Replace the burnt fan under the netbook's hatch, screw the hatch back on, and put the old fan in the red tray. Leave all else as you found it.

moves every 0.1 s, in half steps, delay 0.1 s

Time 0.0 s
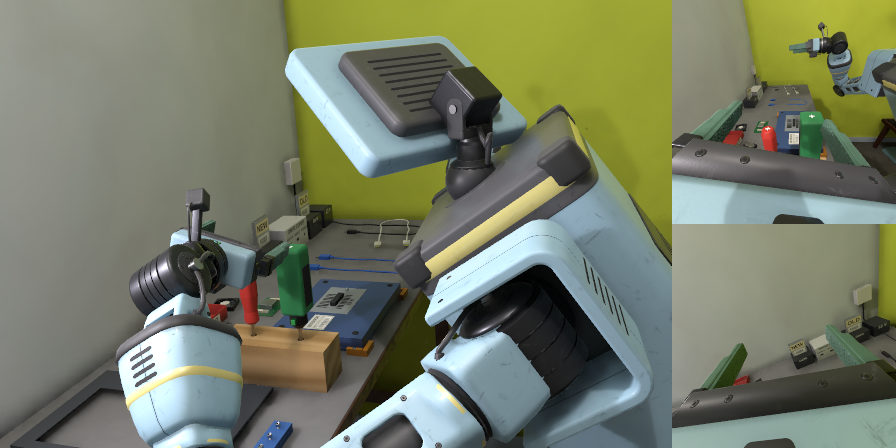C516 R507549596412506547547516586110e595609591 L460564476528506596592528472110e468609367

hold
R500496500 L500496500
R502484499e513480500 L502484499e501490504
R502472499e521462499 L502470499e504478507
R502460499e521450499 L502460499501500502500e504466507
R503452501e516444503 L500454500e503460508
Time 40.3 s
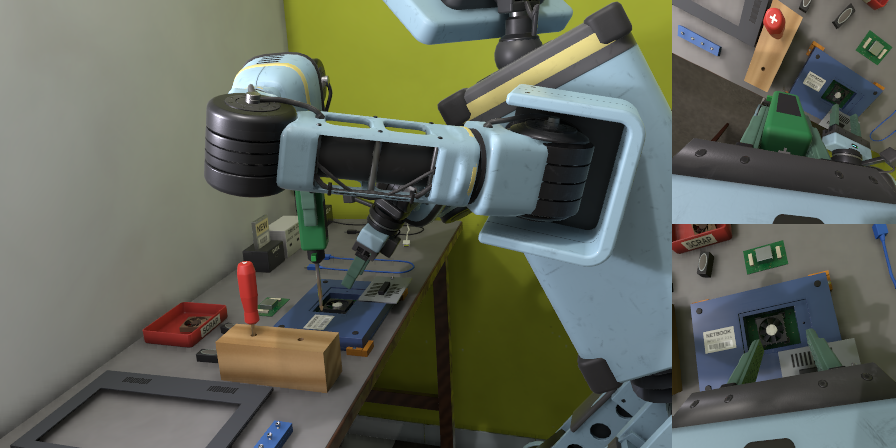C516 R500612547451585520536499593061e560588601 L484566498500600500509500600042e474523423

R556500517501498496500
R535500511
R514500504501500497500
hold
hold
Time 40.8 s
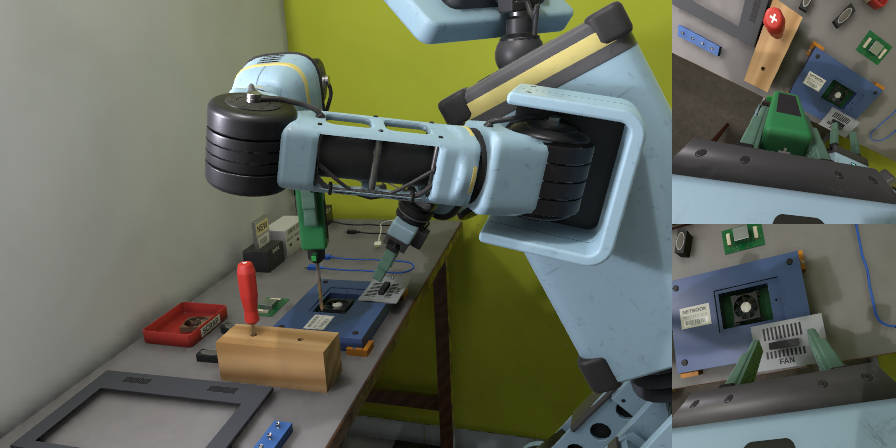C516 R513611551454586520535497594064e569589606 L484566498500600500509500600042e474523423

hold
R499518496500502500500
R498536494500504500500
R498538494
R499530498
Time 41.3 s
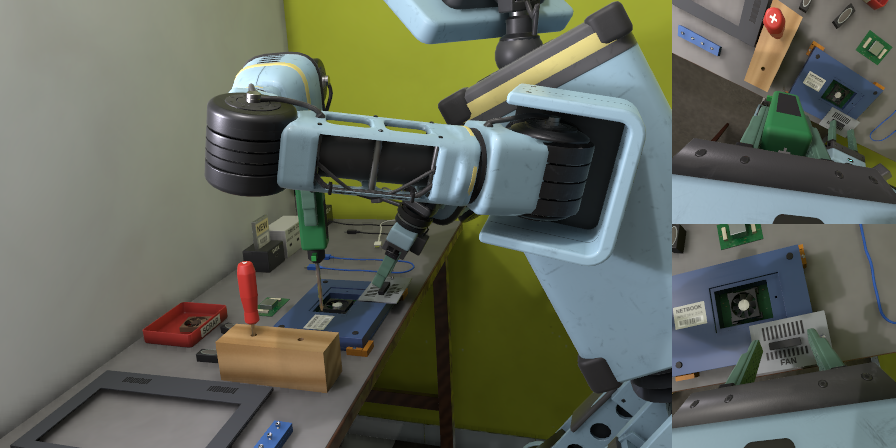C516 R513615551455587521536497593064e569590605 L484566498500600500509500600042e474523423

R502516499
hold
R500500500
R500500500500500500460
R500500500500500500460
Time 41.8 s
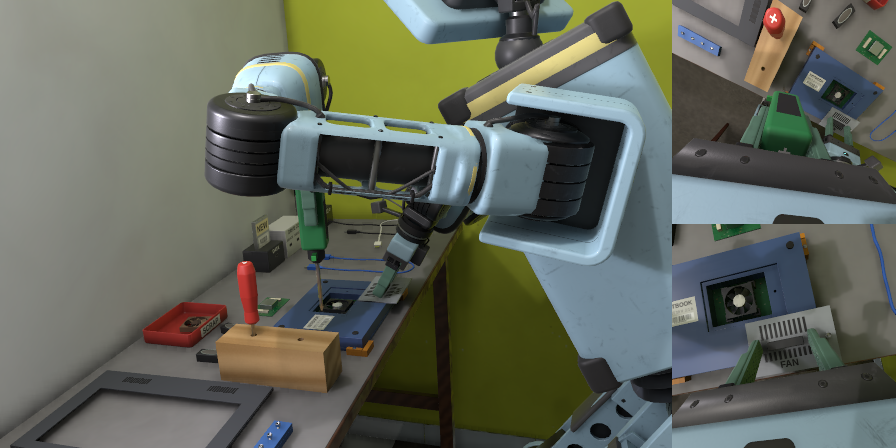C516 R513619550454587521537497593064e571592605 L484566498500600500509500600042e474523423

R500500500500500500460
R500500500500500500490
R500500500500500500490
R500500500500500500490
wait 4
R500486500
R496472499
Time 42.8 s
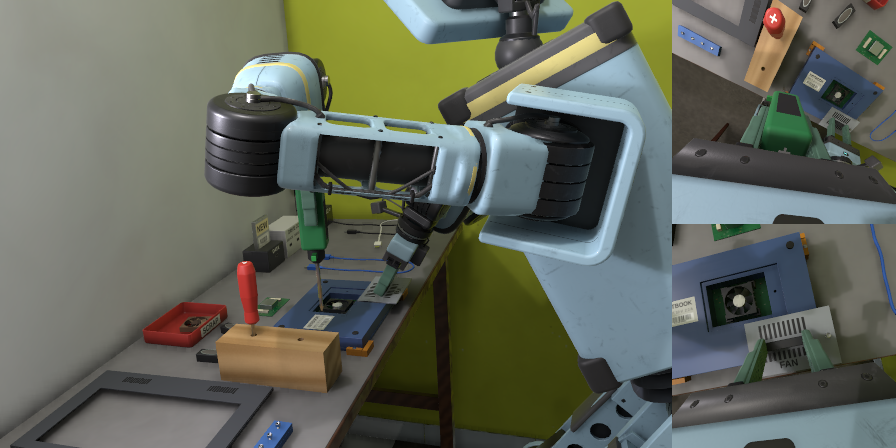C516 R513619550455587521537497593049e571592605 L484566498500600500509500600042e474523423

R478466493
R458468487498500501500
R435480484
R423492479499500503500
R421498478
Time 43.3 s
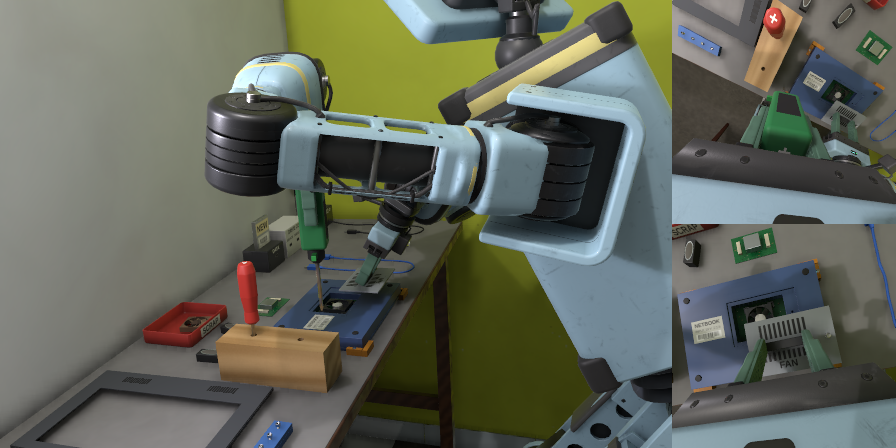C516 R502612547454587520537498593049e562589601 L484566498500600500509500600042e474523423

R426500481498498501500
R449510486
R478522493499500503500
R495522497
R501516502
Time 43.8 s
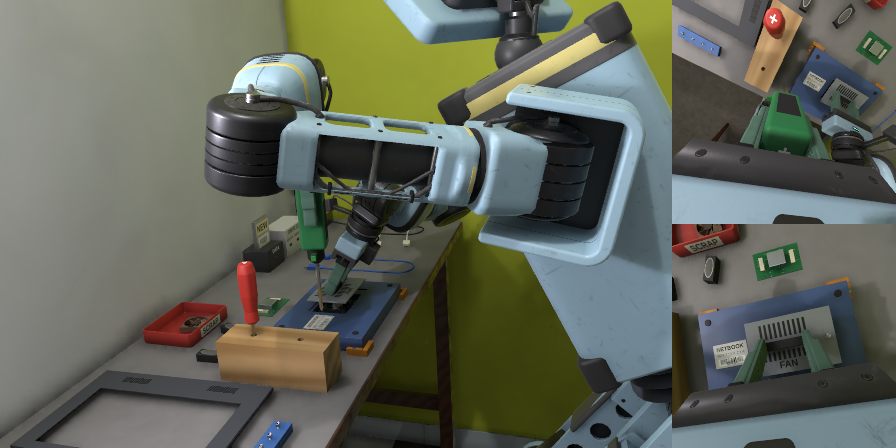C516 R488615544453586519536499593049e554588595 L484566498500600500509500600042e474523423

R500512500
R500510500
hold
hold
hold
R502504499
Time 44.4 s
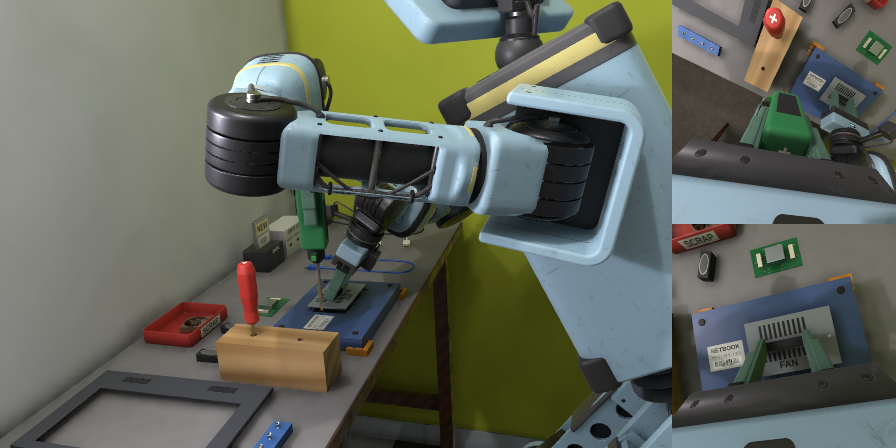C516 R488617544453586519536500593049e555589595 L484566498500600500509500600042e474523423

R502508499499500498500
R502510499
R500508500
R500506500
R500504500
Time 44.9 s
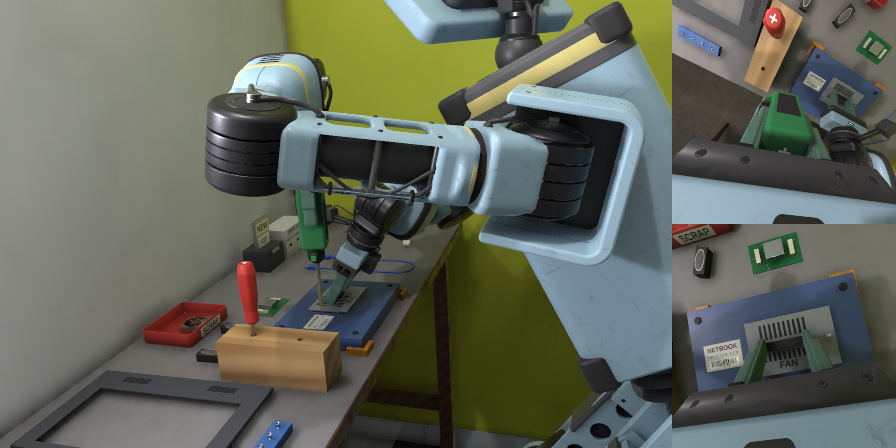C516 R488619544454587518536500593049e555590595 L484566498500600500509500600042e474523423

R502506499
R502508499
hold
hold
R500504500500500500511
hold
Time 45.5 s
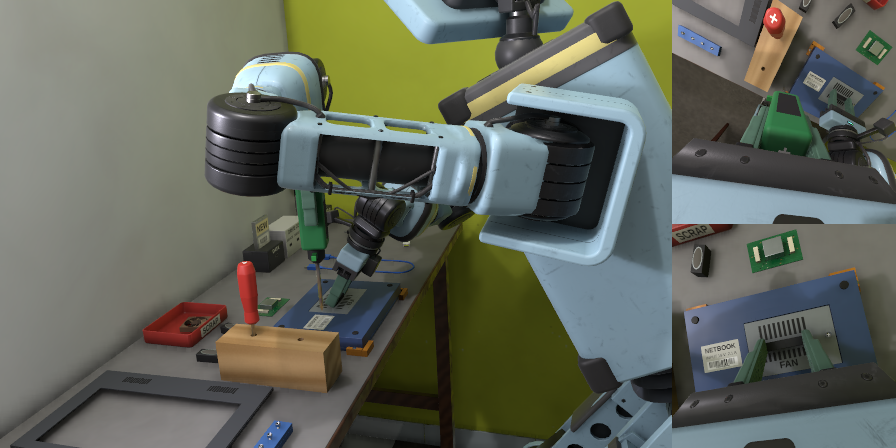C516 R489620544454587519536499593049e556590595 L484566498500600500509500600042e474523423

hold
hold
R508490497 L496498514500494500500
R518468492500498500500 L493498541500484500500
R519448494499490504500 L488500565500474500500
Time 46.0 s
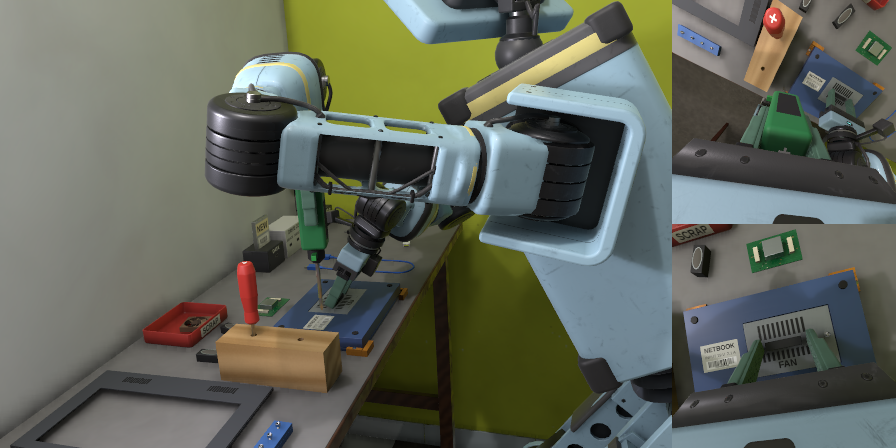C516 R489620543454587518536499593060e556590595 L484566499500600500508500600042e473523424

R515442499501480510500 L488500582501468502500
R508446504501472515500 L485500592501464502500
R499458504501468516500 L485500592501462502500
R494464506501466516500 L485500592501462502500
R494466506501468516500 L485498594501462502500
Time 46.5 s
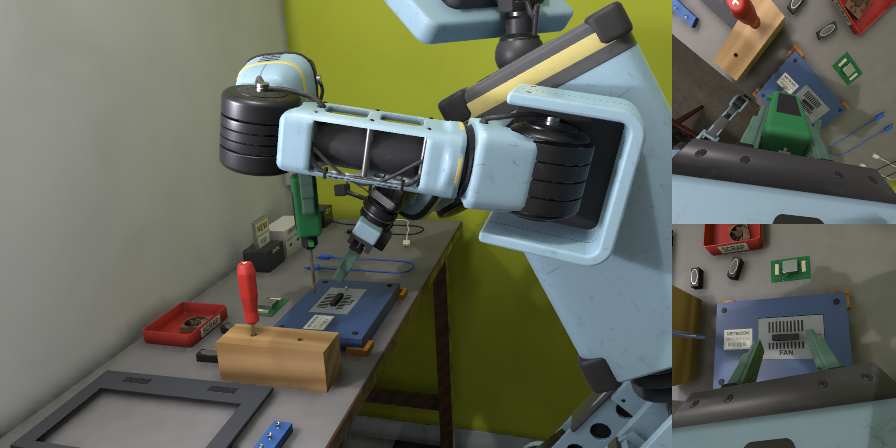C516 R492606543443581509518501598060e558585602 L480567520500600499478501598042e475521444

R494466506500470519503 L486498585503466501500
R494464506498470520500 L488498570503472501500
R493464504497470522503 L492498545501482502500
R493464504496472525500e551488533 L496498520500492500500
R495464504494474525504
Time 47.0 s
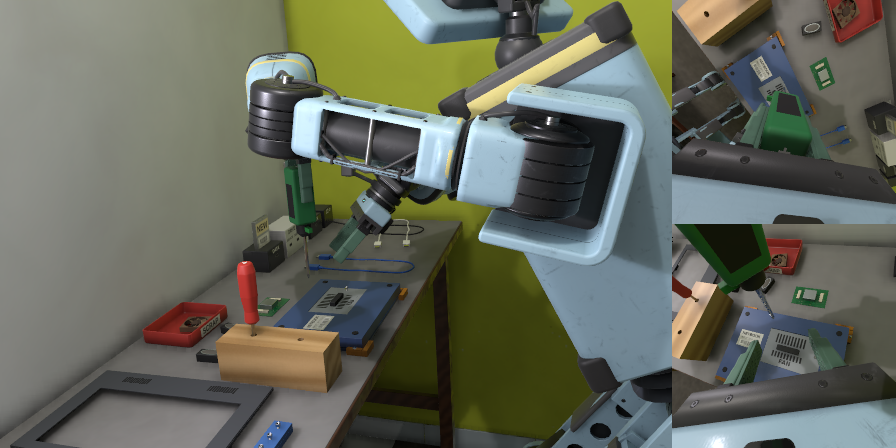C516 R490596545429569490488502599066e568579613 L477567541500600500452500588042e481521464

R495462504492476526500
R496462506491478529506
R496464506489480529500
R496464506489480529505
R496462506489480529500
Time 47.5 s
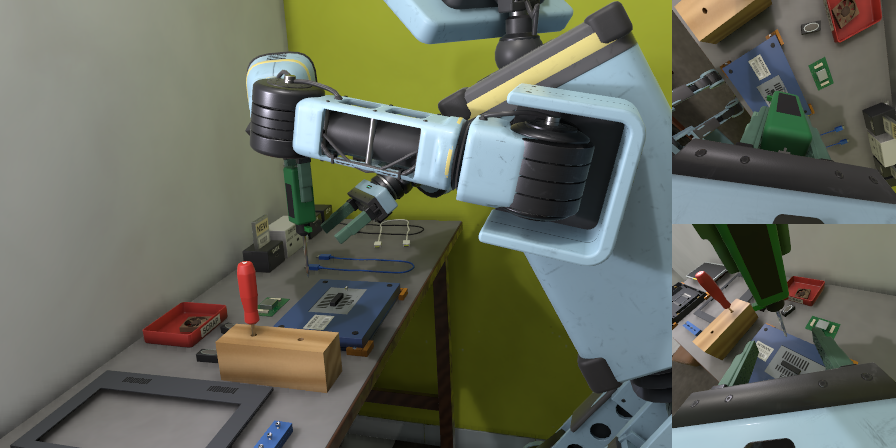C516 R489586546418549469466502594076e582575621 L477567541500600500451500587042e481521465

R497466505490480527504
R499470504491484524500
R499478503493490517500
hold
hold
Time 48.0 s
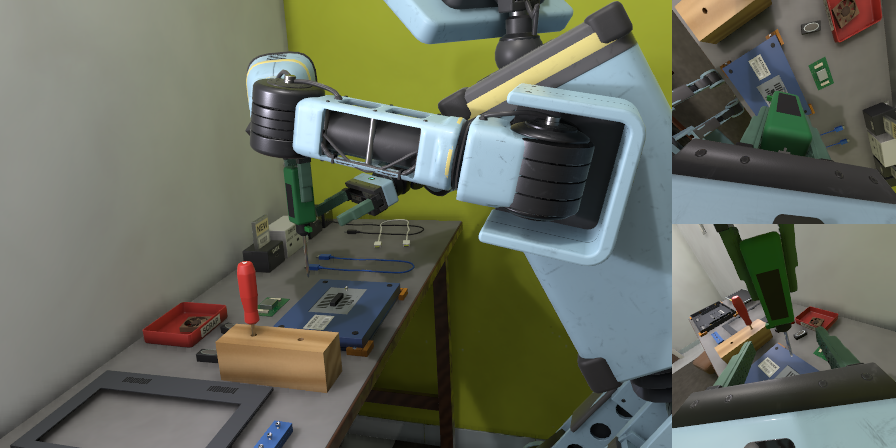C516 R488578547416527453452500588085e591572624 L477567541500600500451500587042e481521465

hold
hold
R480506486
R459514472
R444518464
R442520465
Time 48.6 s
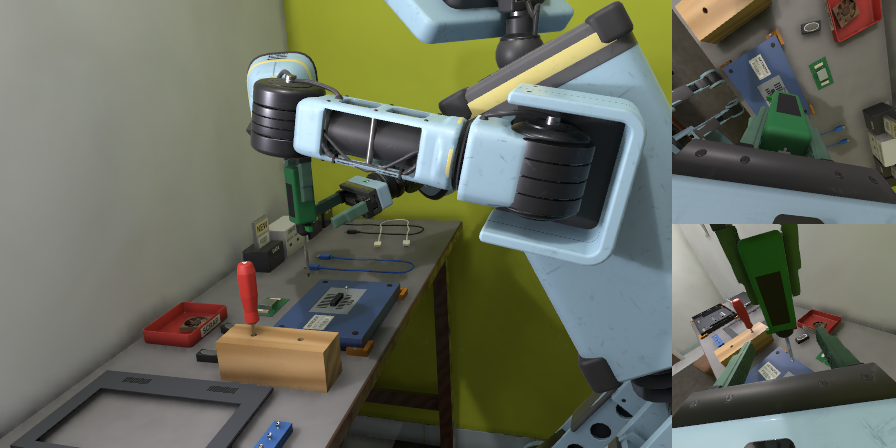C516 R484579545416526453451500587085e586575622 L477567541500600500451500587042e481521465

R454514482
R467506503
R479502518
R486500522
R492500515
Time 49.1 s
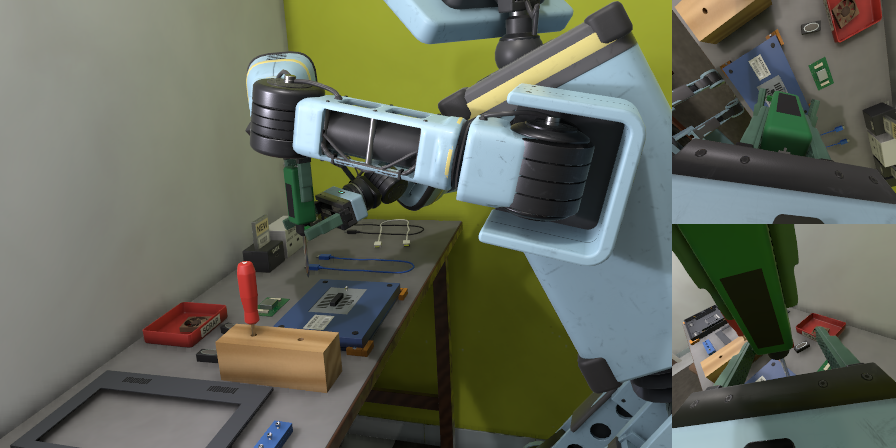C516 R472582542416526453451500587085e576577618 L477567541500600500451500587042e481521465

R500500506
R521496495
R545492495
R566488520501502496500e556486523
R576490550503506490495e578462537
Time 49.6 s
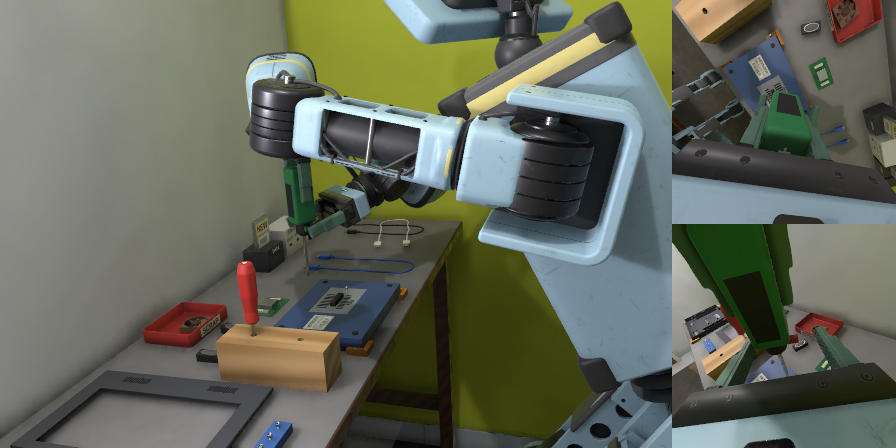C516 R476581543416526453451500587085e580576619 L477567541500600500451500587042e481521465

R567502568506512481500e574448536
R548518574507518472497 L503498503
R536524574509520470500 L515500514500506500500
R533528573509520470497 L533504529500514500500
R535528573508520468500 L552506548500522500500
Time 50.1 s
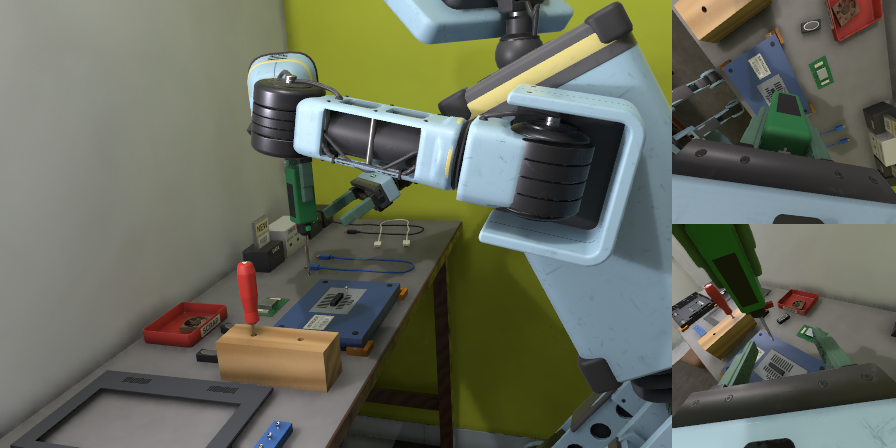C516 R492583560417544466463503593077e597564627 L478567542500600500453500588042e481521466

R535528573508520468496 L562508557500524500500
R535526573511520469500 L561514555501524502500
R535526573510520467497 L555522549500522500500
R534526571508520468500 L534530531500514500500
R534524569509520470497 L513532513500506500500
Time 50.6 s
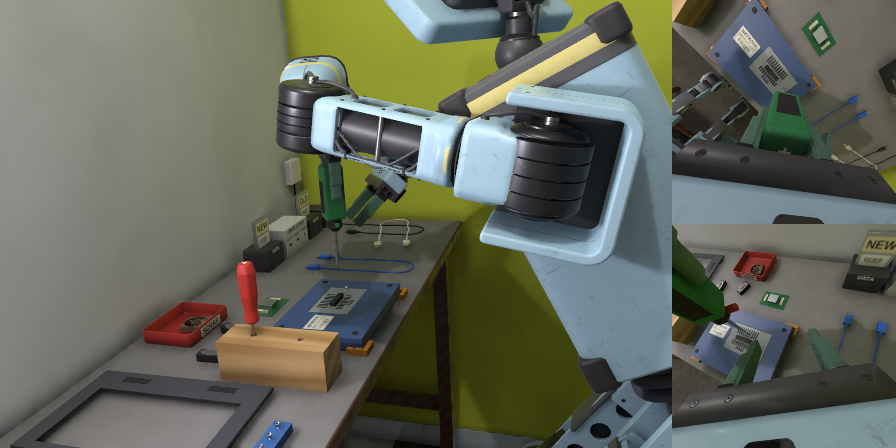C516 R501591580430569485483504598067e604555630 L493571556500600500472500596042e489523479

R531522561507518472500 L503520501
R525516549507514477500
R516510528
R505502509501502497500
hold
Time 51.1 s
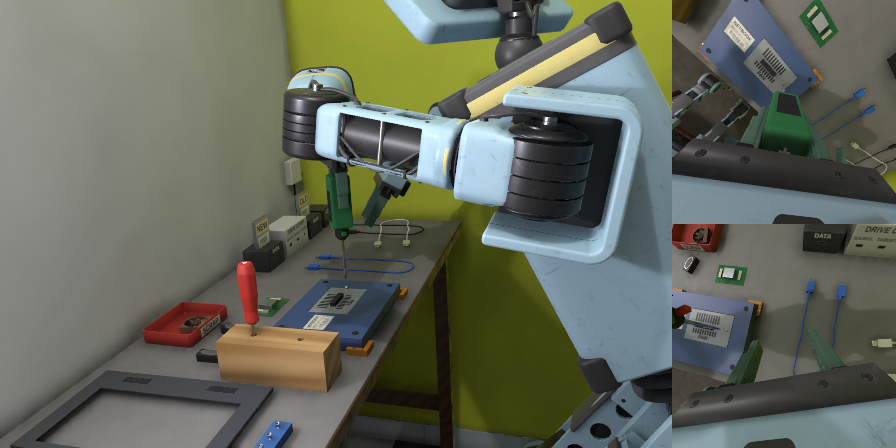C516 R509596594445584498497500600064e607552630 L495576558500600500475500597042e490526481

hold
hold
hold
L500510500
L500522500
L499524498
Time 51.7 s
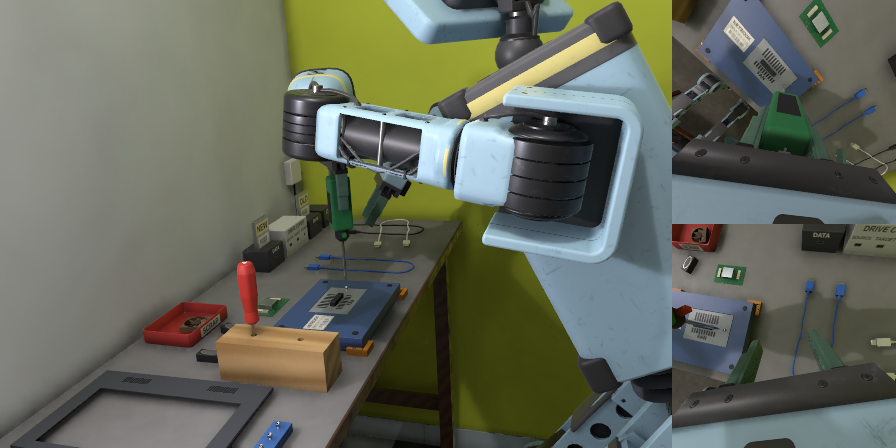C516 R509596594445584498497500600064e607552630 L495577557500600500475500597042e489526481

L499516498
L500514500
L502514499
L500514500
L500514500
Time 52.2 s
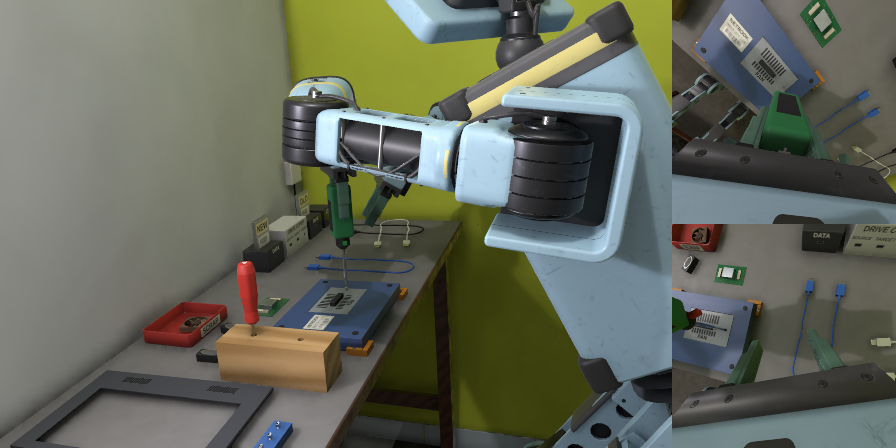C516 R509596594445584498497500600064e607552630 L495581557500600500475500597042e489528481

hold
hold
hold
L500514500
hold
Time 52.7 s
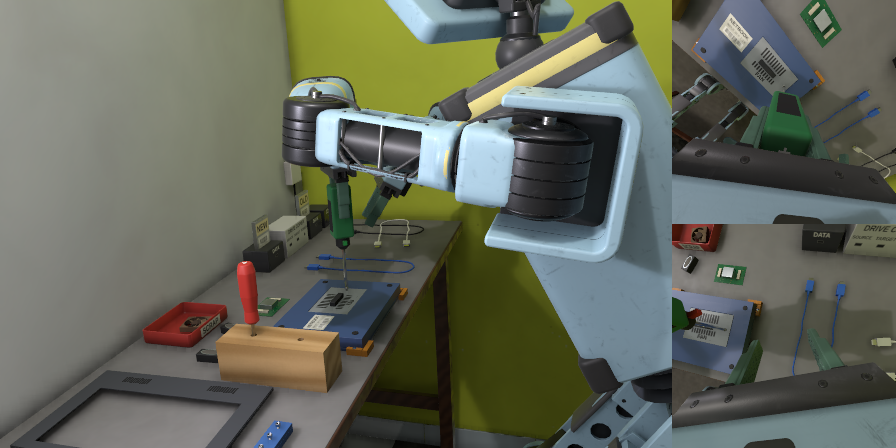C516 R509596594445584498497500600064e607552630 L495581557500600500475500597042e489528481

hold
L500514500
hold
L500514500
hold
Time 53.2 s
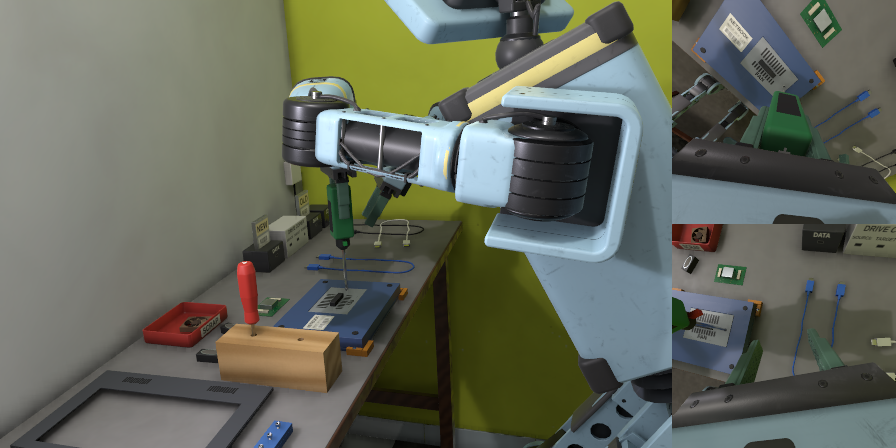C516 R509596594445584498497500600064e607552630 L495581557500600500475500597042e489529481

hold
L500514500
hold
hold
L500514500
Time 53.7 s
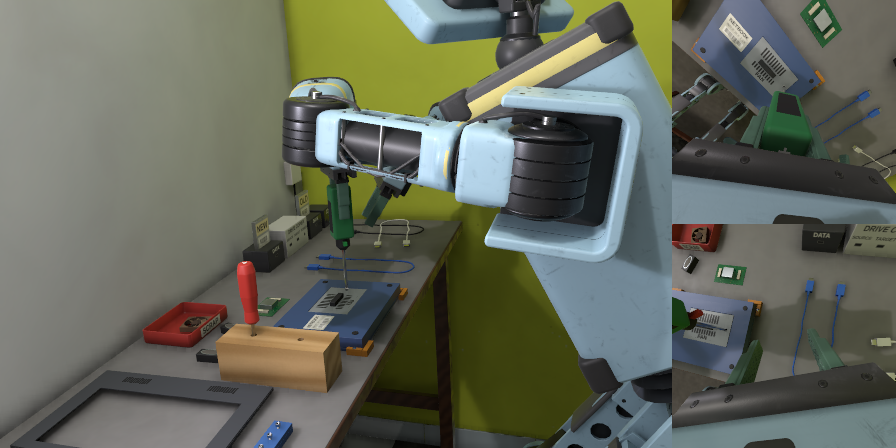C516 R509596594445584498497500600064e607552630 L495581557500600500475500597042e489529481

hold
L500514500
hold
hold
L500514500
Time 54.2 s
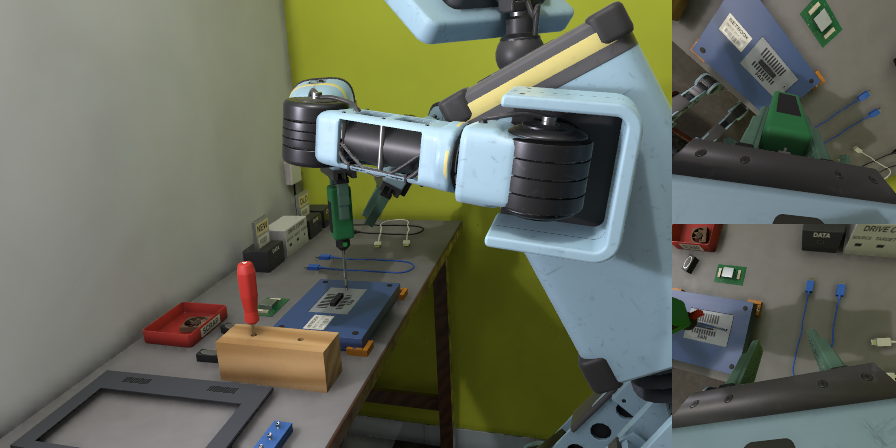C516 R509596594445584498497500600064e607552630 L495581557500600500475500597042e489529481

hold
hold
L500514500
hold
hold
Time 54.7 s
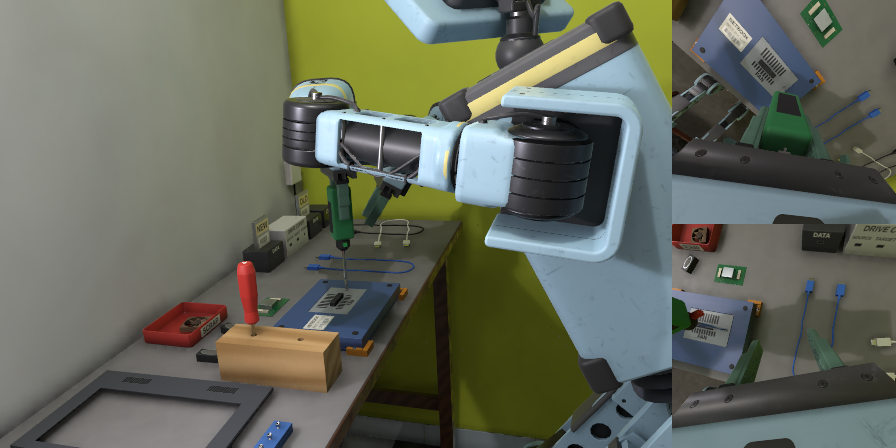C516 R509596594445584498497500600064e607552630 L495581557500600500475500597042e489529481

L500514500
hold
hold
hold
hold
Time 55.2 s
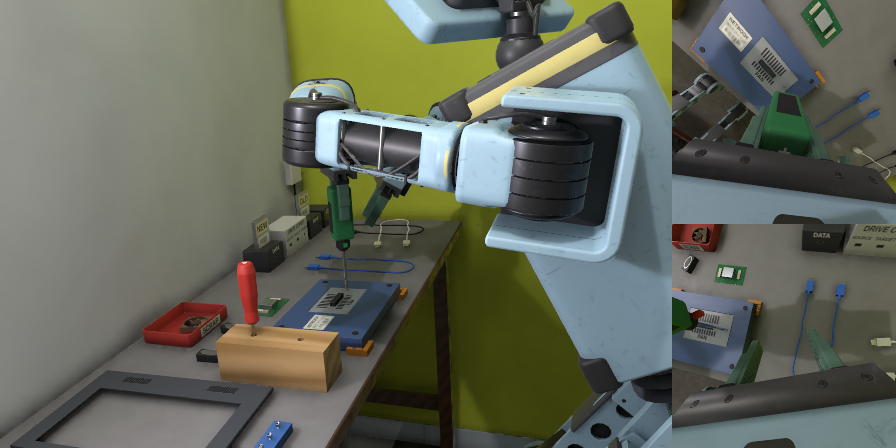C516 R509596594445584498497500600064e607552630 L495582557500600500474500597042e489529481

hold
hold
hold
L498512501499506498500
hold
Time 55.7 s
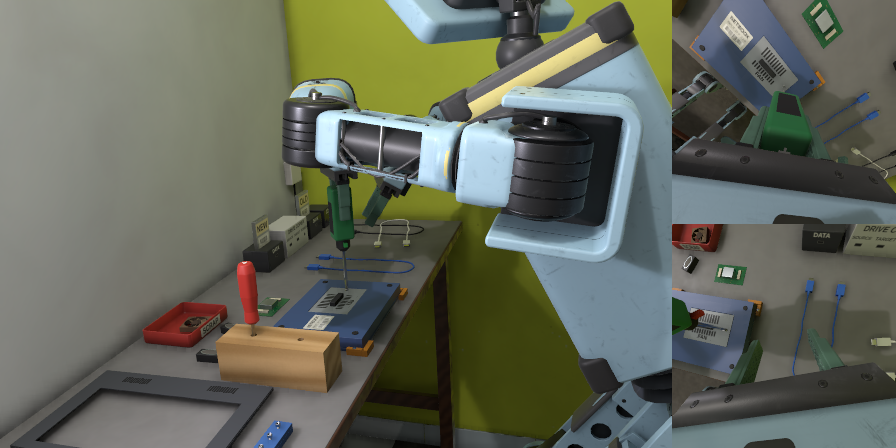C516 R509596594445584498497500600064e607552630 L495582557500600500473500596042e489529481

L500512500
hold
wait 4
L500506500
L500500500
L500500500500496500500
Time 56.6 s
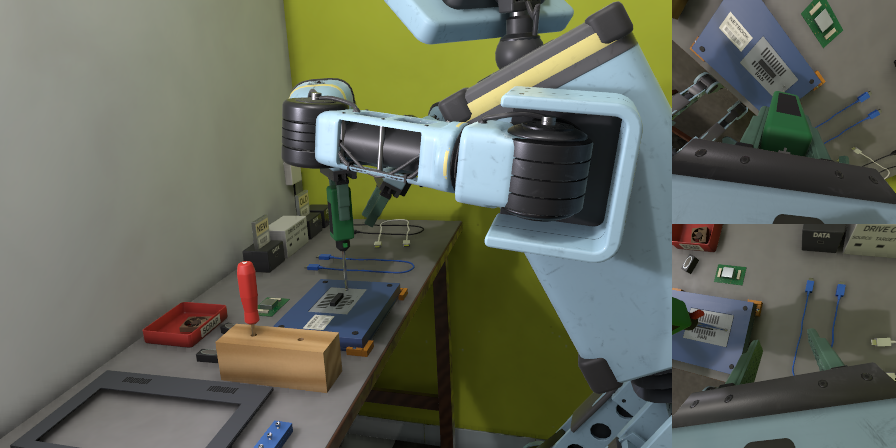C516 R509596594445584498497500600064e607552630 L495582557500600500474500596042e489529481

L500496500500490500500
L500486500500490500500
L499470498
L497448486
L491436467
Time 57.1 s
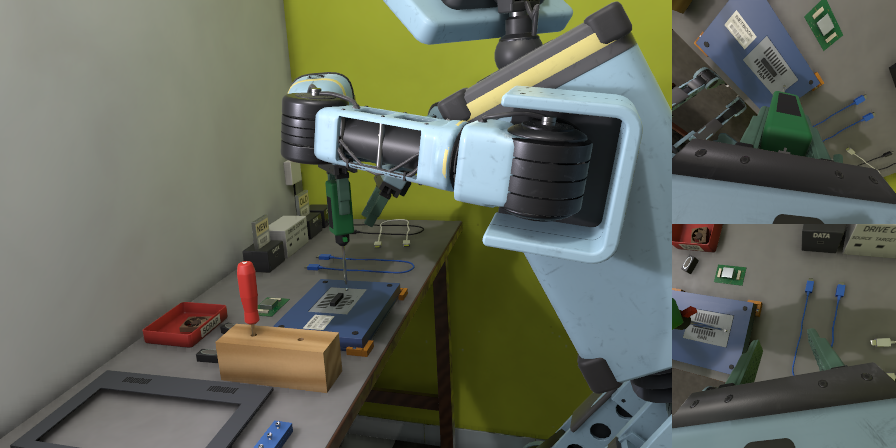C516 R509596594445584498497500600064e607552630 L495577557500600500468500595042e489527481

L483450436
L476474409e454478414
L471486396
L472486393
L474486397
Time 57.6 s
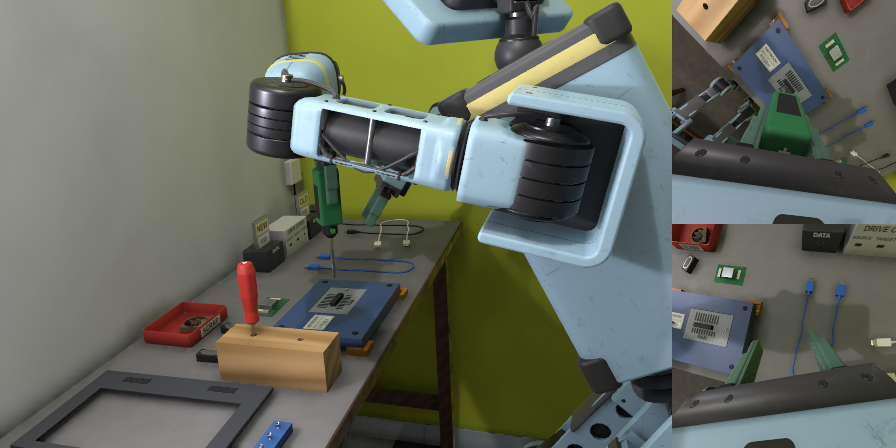C516 R509596594445584498497500600064e607552630 L489568536500600500468500595042e480521463

L474486397
L473486395499506498500
L473488395499512498500
L476492405499520498500
L479494419497530499500
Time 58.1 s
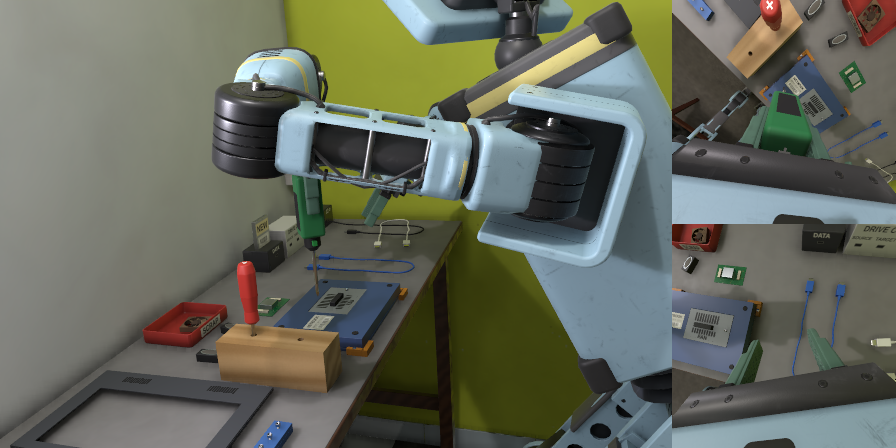C516 R509596594445584498497500600064e607552630 L482564508500600501474499597042e474521435

L482496434498536501500
L486498446500538500500
L488498453499538498500
L487498456499538498500
L488498458500538500500e507504459
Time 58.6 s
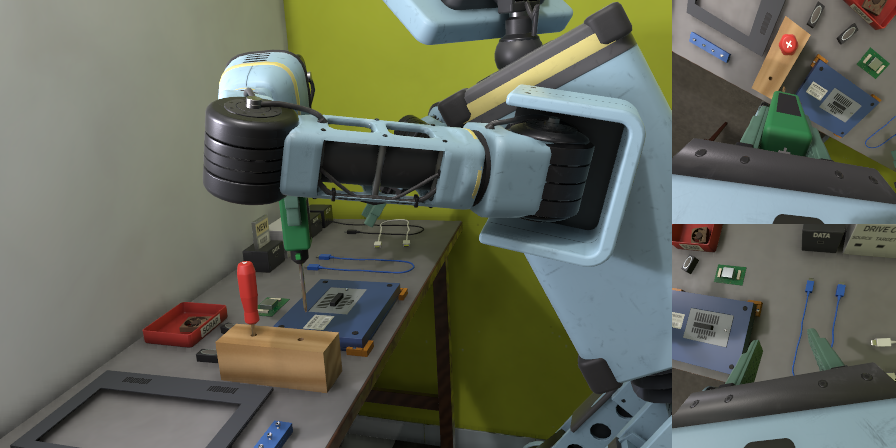C516 R509596594445584498497500600064e607552630 L477564492500600500508500600042e474524417

L489500461500536500500e509500463
L493510467500530500500
L496520476500520500500
R500502500 L498514488500510500500
hold
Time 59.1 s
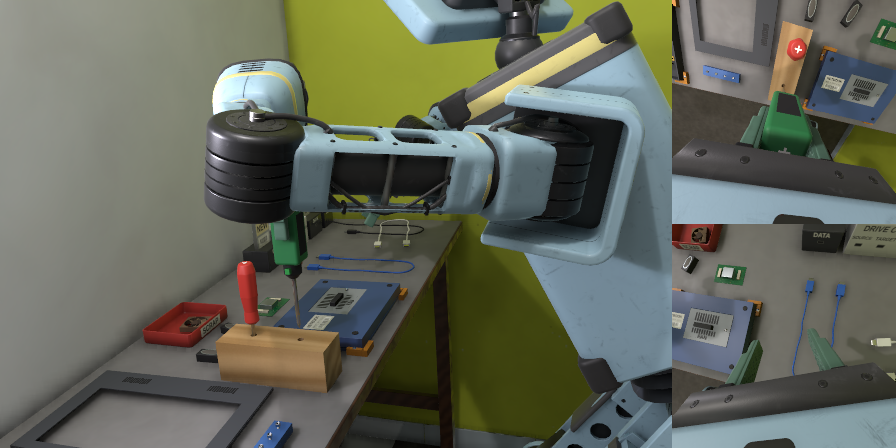C516 R509596594445584498497500600064e607552630 L475567483500600500534500594042e476526408

hold
L500498500
L500502500
L500514500
L502526499
